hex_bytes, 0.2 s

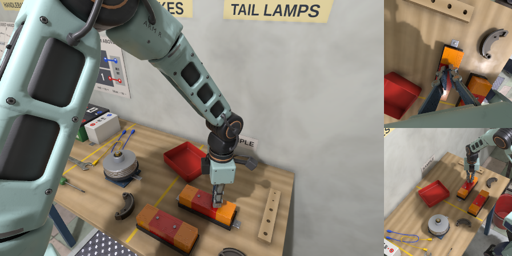R 73 532 406, 0 100 0, 7 0 -100, 8. Camera 608, 0 55 84, 100 1 0

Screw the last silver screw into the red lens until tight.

7FA8067FB7FA7FCCD0FF2
